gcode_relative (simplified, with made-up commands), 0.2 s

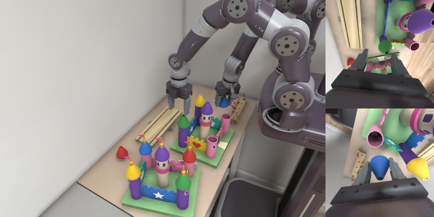R 303 -32 156, 13 -17 -98, 81 59 1, 51. L 441 179 220, -1 1 -100, -99 16 1, 65. Base. Camera 136 882 784, 39 -71 -59, -89 -46 -3

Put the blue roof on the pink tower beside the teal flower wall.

T1 G91 G1 X-20.4 Y28.2 Z-2.0 A0.0 B0.0 C0.0 S46.3
T2 G91 G1 X0.1 Y0.4 Z-0.2
